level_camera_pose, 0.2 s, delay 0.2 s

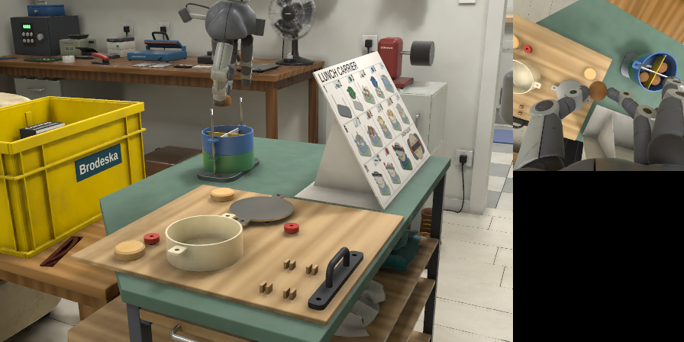R -72 188 1140, -16 99 5, 13 -3 99, 30, tips 0 -28 175, 30 113 167, 0 25 178, -30 117 164. Base. Camera 415, -1 30 95, 100 2 0
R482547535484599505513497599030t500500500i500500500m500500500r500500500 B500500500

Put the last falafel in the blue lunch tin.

R476547563482598500483497599015t500503499m500496499
